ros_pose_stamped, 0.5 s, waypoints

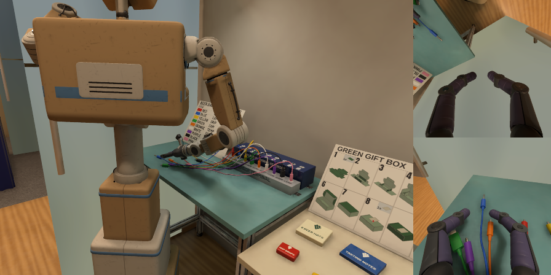R 355 -73 885, 56 73 -38, 79 -61 0, 36, tips 0 -31 146, 0 21 147. L 342 199 1130, 33 10 -94, -27 96 1, 20, tips 0 18 146, 0 -18 147. Base. Camera -833 -297 1352, 96 2 -29, 3 -100 3
right_pose: {position: {x: 0.3549, y: -0.0735, z: 0.8848}, orientation: {x: -0.744, y: -0.368, z: -0.500, w: 0.246}}
right_gripper: {position: 0.0360}
right_thumb: {thumb_x: 0.0000, thumb_y: -0.0314, thumb_z: 0.1461}
right_index: {index_x: 0.0000, index_y: 0.0212, index_z: 0.1466}
left_pose: {position: {x: 0.3417, y: 0.1994, z: 1.1301}, orientation: {x: -0.134, y: 0.976, z: 0.026, w: 0.171}}
left_gripper: {position: 0.0204}
left_thumb: {thumb_x: 0.0000, thumb_y: 0.0185, thumb_z: 0.1462}
left_index: {index_x: 0.0000, index_y: -0.0185, index_z: 0.1467}
base: {forward: 0.0000, left: 0.0000, turn_left: 0.000}

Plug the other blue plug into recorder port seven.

right_pose: {position: {x: 0.3551, y: -0.0736, z: 0.8846}, orientation: {x: -0.745, y: -0.362, z: -0.503, w: 0.247}}
right_gripper: {position: 0.0085}
right_thumb: {thumb_x: 0.0000, thumb_y: -0.0137, thumb_z: 0.1426}
right_index: {index_x: 0.0000, index_y: 0.0049, index_z: 0.1410}
left_pose: {position: {x: 0.3421, y: 0.1989, z: 1.1301}, orientation: {x: -0.133, y: 0.976, z: 0.027, w: 0.172}}
left_gripper: {position: 0.0214}
left_thumb: {thumb_x: 0.0000, thumb_y: 0.0193, thumb_z: 0.1462}
left_index: {index_x: 0.0000, index_y: -0.0188, index_z: 0.1460}
base: {forward: 0.0000, left: 0.0001, turn_left: 0.000}
